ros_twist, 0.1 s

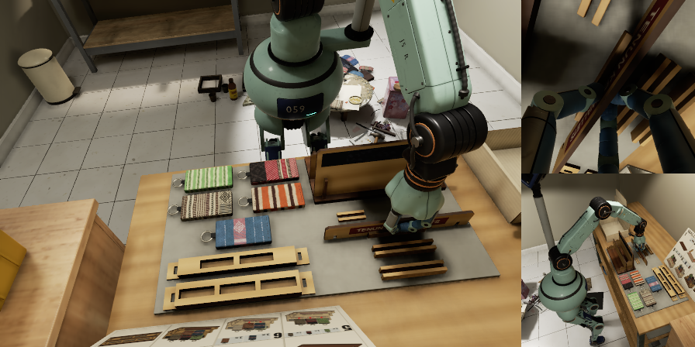R 544 118 44, 0 0 -100, 100 -1 0, 1, tips 0 -12 146, 5 4 145, -5 4 145. Base. Camera 845 -143 612, -65 -1 -76, 9 99 -8

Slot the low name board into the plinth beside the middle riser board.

twist: {linear: {x: -0.001, y: 0.000, z: 0.069}, angular: {x: 0.00, y: 0.00, z: 0.00}}
gripper: {position: 0.030}
thumb: {thumb_x: 0.000, thumb_y: 0.000, thumb_z: 0.000}
index: {index_x: 0.000, index_y: 0.000, index_z: 0.000}
middle: {middle_x: 0.000, middle_y: 0.000, middle_z: 0.000}
cmd_vel: {linear: {x: 0.000, y: 0.000}, angular: {z: 0.00}}
